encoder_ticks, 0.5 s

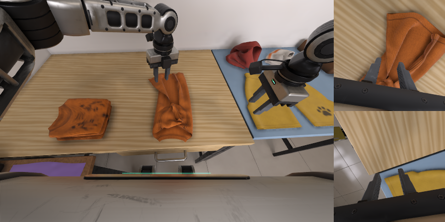R joints 104 79 -106 129 91 -87 -36, 328 -306 918, 0 0 -100, 100 -8 0, 40. L joints 98 7 -108 71 103 -82 84, 495 24 892, -4 8 -100, 40 -91 -9, 38. Torso joints 374. Base. Head 0 58. Camera 109 0 1232, 53 0 -85, 0 -100 0
3236,2946,843,3511,3083,1057,1637,40,3160,2132,818,2850,3216,1118,3002,38,374,0,0,2048,2048,2708

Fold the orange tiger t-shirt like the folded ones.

3236,2946,843,3510,3083,1057,1637,40,3134,2155,833,2745,3208,1129,2944,35,374,0,0,2048,2048,2709
